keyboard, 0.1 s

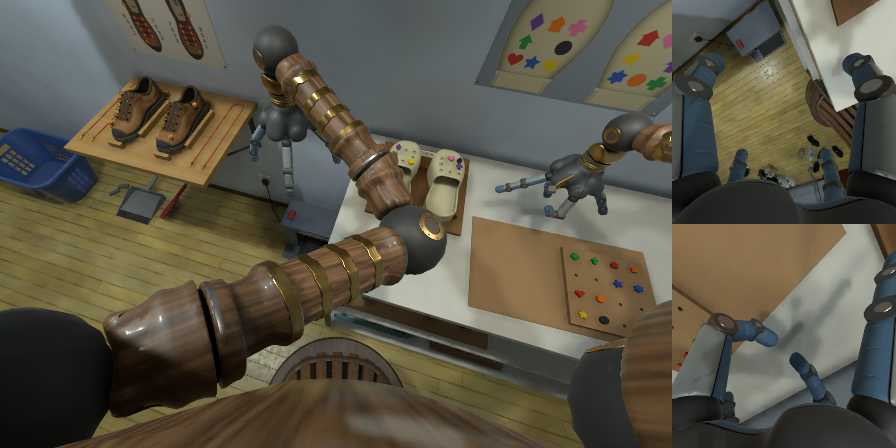R 632 750 487, 0 100 1, 27 0 96, 31, tips 0 -25 163, 144 0 160, 0 25 163, -146 0 157. L -110 600 535, 0 100 0, 100 0 -4, 195, tips 0 110 179, 110 0 179, 0 -110 179, -110 0 179. Base. Camera 858, 0 87 48, 100 0 0

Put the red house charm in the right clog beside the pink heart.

R> d17 f4 s15 q3
